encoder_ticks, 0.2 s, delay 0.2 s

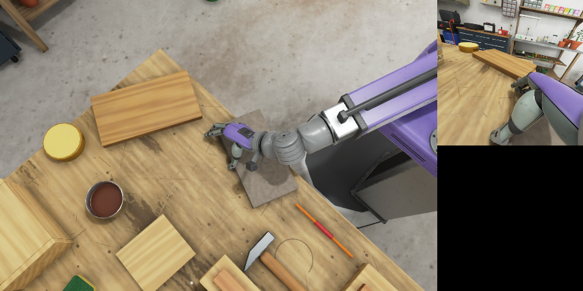R joints -69 79 34 -47 -52 109, 372 562 24, 17 47 -87, 98 -17 9, 93, tips 17 -9 122, 21 103 119, 4 105 123, -11 106 119, -16 29 83. Torso joints 676. Camera 186 768 999, 19 -21 -96, -71 -70 1
1260,2952,34,1508,1458,3290,93,17,-9,122,21,103,119,4,105,123,-11,106,119,-16,29,83,676

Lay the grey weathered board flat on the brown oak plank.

1258,2960,25,1515,1345,3314,93,15,-10,122,21,103,119,4,105,123,-13,105,119,-16,28,77,676
